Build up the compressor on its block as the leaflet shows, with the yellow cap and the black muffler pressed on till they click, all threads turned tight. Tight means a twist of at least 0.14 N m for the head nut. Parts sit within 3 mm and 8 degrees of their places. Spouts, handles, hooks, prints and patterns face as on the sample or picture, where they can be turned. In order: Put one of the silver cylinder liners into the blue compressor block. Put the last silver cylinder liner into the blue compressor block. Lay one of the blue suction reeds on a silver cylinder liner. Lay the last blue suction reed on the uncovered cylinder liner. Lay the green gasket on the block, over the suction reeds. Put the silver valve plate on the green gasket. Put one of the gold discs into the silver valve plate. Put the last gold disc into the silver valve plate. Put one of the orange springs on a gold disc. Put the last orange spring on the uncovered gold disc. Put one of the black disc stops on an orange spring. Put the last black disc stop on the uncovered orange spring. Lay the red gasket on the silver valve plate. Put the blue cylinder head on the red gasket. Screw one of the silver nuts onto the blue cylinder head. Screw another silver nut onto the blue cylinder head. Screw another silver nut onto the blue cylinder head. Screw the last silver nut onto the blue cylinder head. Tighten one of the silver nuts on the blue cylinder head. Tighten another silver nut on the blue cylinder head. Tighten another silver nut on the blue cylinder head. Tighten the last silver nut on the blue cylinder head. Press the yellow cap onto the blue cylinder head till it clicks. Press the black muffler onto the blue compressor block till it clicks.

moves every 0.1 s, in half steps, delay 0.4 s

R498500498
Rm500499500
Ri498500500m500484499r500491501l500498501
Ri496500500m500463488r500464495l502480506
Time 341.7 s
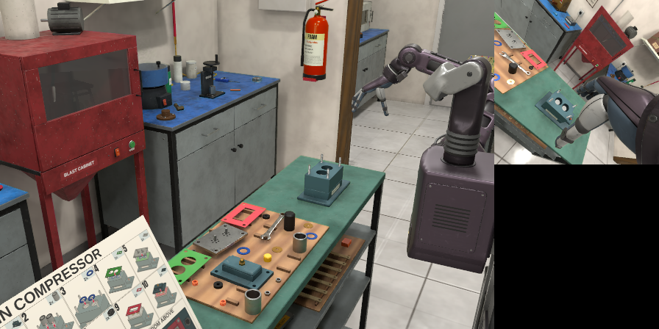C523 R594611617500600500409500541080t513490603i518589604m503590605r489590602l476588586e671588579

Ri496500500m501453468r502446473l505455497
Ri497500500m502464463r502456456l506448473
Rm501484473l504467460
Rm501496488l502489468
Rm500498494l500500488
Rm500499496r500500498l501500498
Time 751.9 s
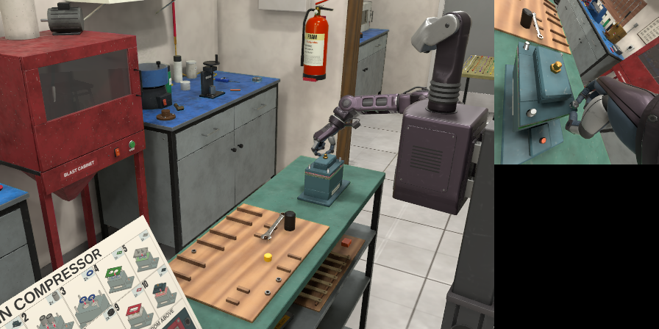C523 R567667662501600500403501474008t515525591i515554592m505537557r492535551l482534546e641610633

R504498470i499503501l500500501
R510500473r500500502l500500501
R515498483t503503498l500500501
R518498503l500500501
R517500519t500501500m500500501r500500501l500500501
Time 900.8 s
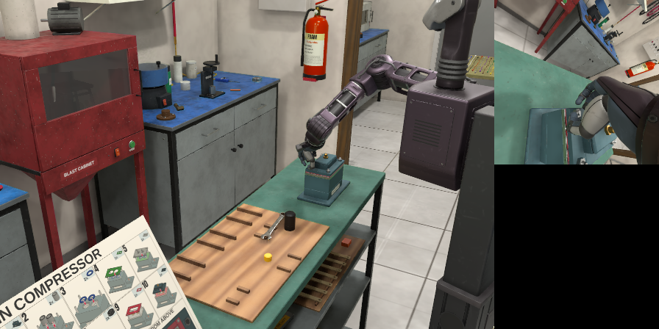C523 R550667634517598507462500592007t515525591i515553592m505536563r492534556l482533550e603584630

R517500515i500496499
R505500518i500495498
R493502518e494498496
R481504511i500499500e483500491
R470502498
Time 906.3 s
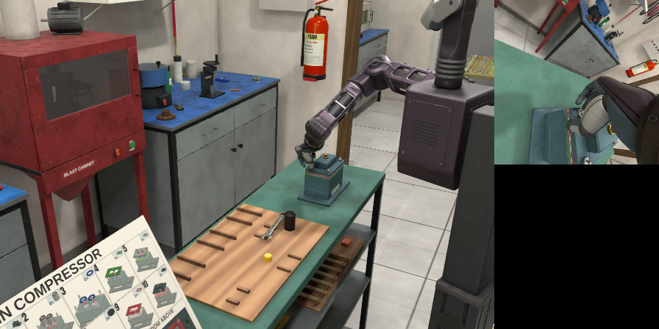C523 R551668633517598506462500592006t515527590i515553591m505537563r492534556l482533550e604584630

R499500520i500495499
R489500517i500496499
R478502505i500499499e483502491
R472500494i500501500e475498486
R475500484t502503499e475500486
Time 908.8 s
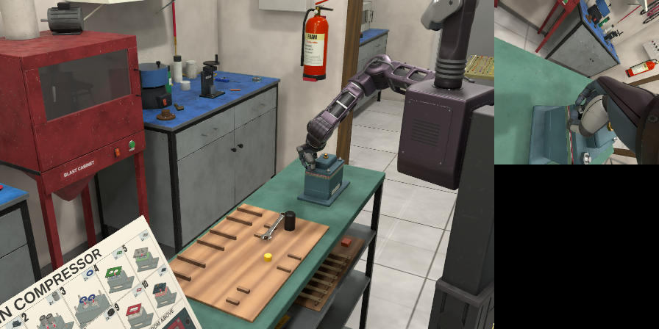C523 R552667633516598507461500592007t515527590i515556593m505537563r492534556l482533550e604583631

R487502517i500497498
R478504507i500499500
R472500494i500501501e475500486
R477500484t502503499e479496487
R487500481e485496491
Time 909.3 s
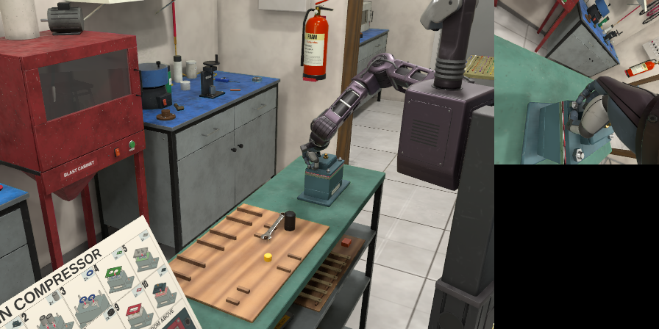C523 R554667636517598507462500592006t515526590i515552591m505536562r492534556l482533550e606583632

R507500482t501503499
R523498484t500501500
R530498494
R530498504t500499500
R525500512
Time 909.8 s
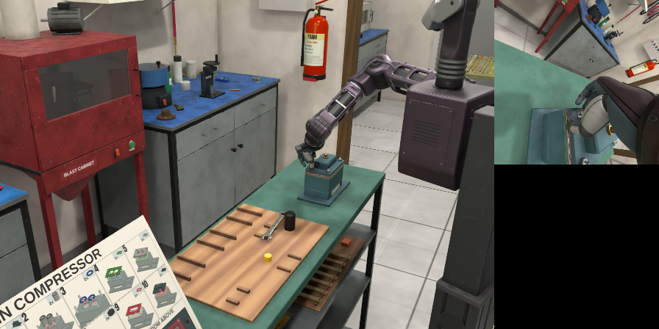C523 R550668634517598506462501592006t515526590i515553592m505537563r492534556l482533550e603583630

R511500515i500495498
R497500518
R485502517
R476502506i500499500
R472500494i500501501
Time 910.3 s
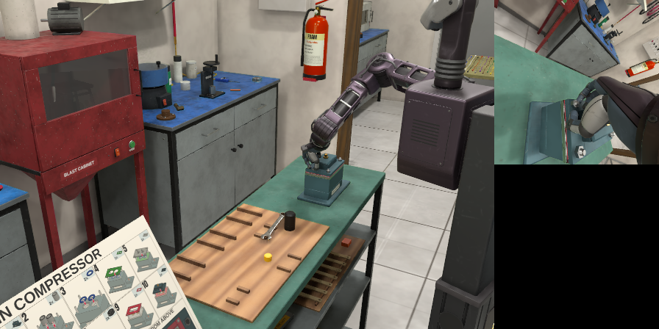C523 R554667634517598507461500592007t515526590i515555593m505536562r492534556l482533550e606582632

R475500484t502503500
R489502481t502504499
R509500481
R523498482t500501500
R530498492t500499500e510490505
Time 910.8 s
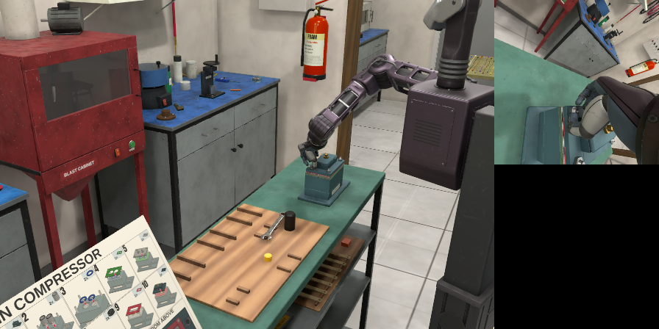C523 R551667635517598507462500592008t514523591i515553592m505537563r492534556l482533550e603584630

R528500504e517492509
R525500514e517496509
R511500517i500495499
R497500518t499500500i500496498
R487500517i500497498
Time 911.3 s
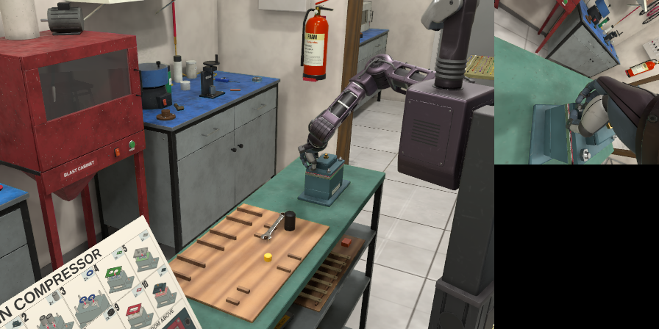C523 R553667633516598507461500592008t515526591i515557593m505537563r492534556l482533550e605582631

R476502506i500500499
R470500494i500501501
R475500484t502503499
R489502481t502504498
R509500481
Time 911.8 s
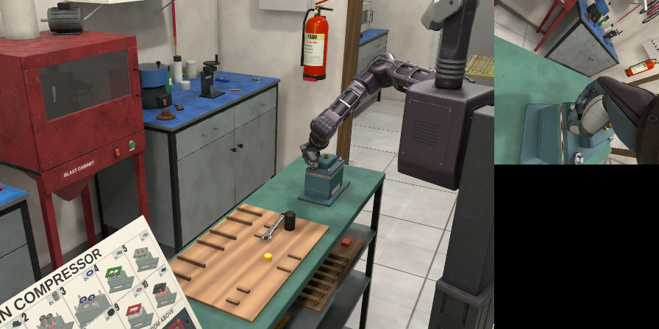C523 R553667637517598506462501592008t513523591i515552591m505536563r492534556l482533550e605583631

R521498483t501501500
R519498487
Rt500499501
Ri500497499
R506500498i500496499
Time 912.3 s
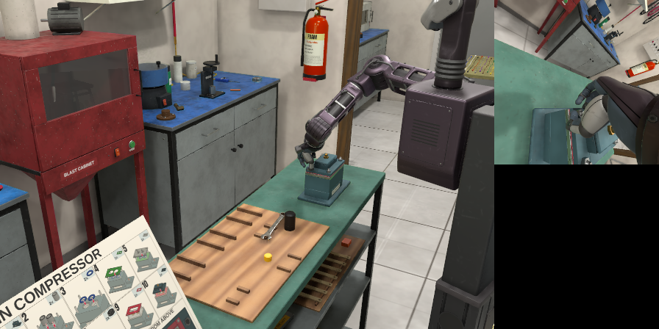C523 R551668633517598506462500592006t515526590i515553592m505537563r492534556l482533550e604583630

hold
R512500499i500495498
R522500503i500494498
R525500508e515490507
R517500515i500493497e510496505
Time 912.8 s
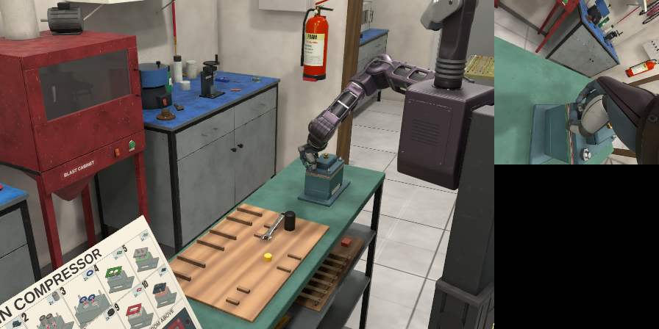C523 R552667632516598507461500592008t515525591i515556593m505537563r492534556l482533550e604583631

R503500516i501493497e506500504
R491500519e496504498
R481502511i500497499
R472500500t500500499i500502501
R473500488t501503499i499503502
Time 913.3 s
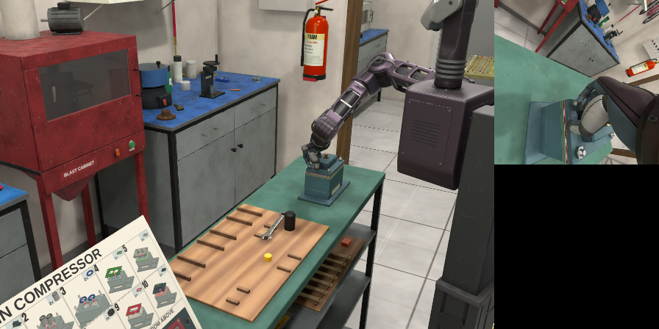C523 R554667634517598507461500592006t515525591i515553591m505536561r492534556l482533550e606582632

R481500481t502504498i499503502
R497502480
R515500481i500501500
R527498488
R532498498t500499501
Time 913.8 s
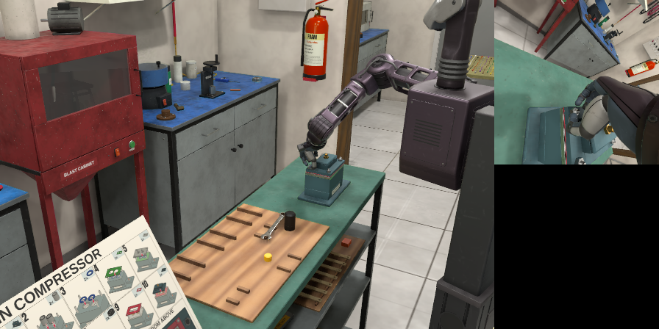C523 R550667635517598507462500592007t514524591i515551591m505537563r492534556l482533550e603583630

R529498510t500499500
R521500517
R503500518i500496499
R491500519i500496499
R481502511i500499499
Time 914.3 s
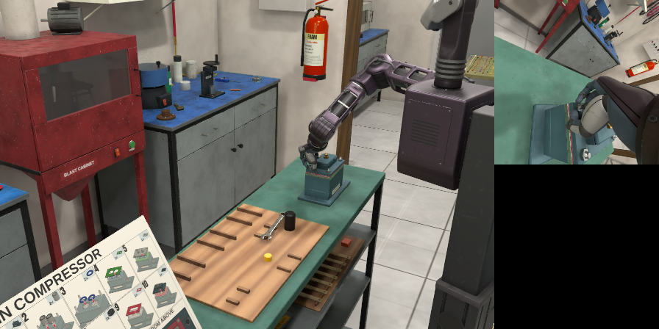C523 R554667633517598507461500592008t514526590i515557592m505537563r492534556l482533550e606583632

R472500498i500501500
R473500488t501502500i500501500e475500486
R481502483t502503499
R497502482t502503499
R517498481t501501500
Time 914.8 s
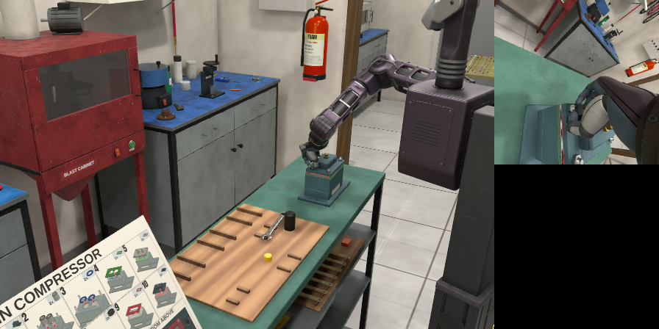C523 R553667636517598506462501592008t513523591i515552591m505536563r492534556l482533550e605584631

R529496488
R532498498
R529500510
R517500515i500495499
R501500516i500495499
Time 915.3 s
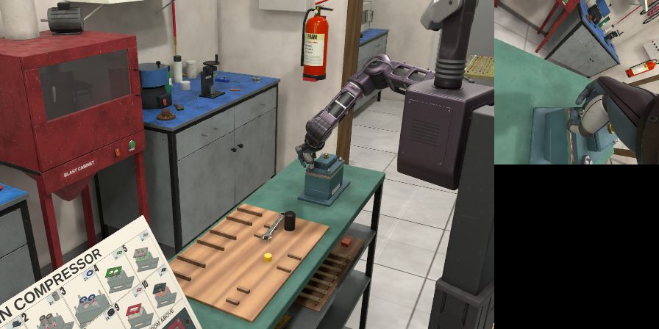C523 R552667633517598507461500592006t515526590i515554592m505537563r492534556l482533550e604583630

R491500519i500496499
R481502511
R472500500i500501500
R479500489t501501499i500502500
R499502488
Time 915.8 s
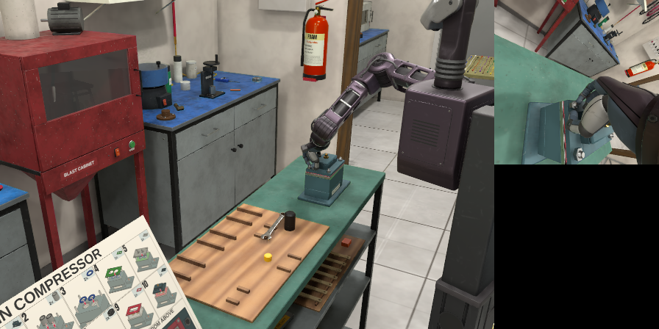C523 R554667635517598507461500592006t515526591i515553592m505536561r492534556l482533550e606583632

R511504491t501502499e504494502
Rt500501500
hold
hold
R500498496
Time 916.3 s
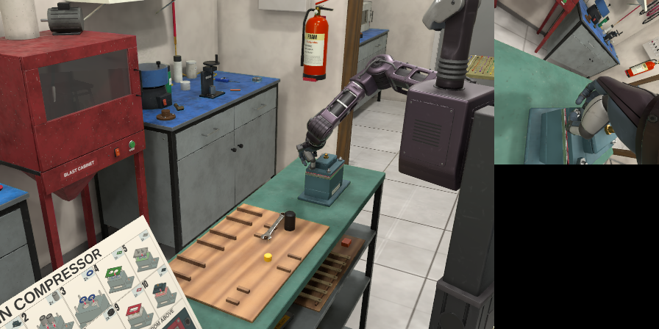C523 R552668635517598507461500592008t515524590i515554591m505537563r492534556l482533550e605583631

hold
hold
hold
hold
hold
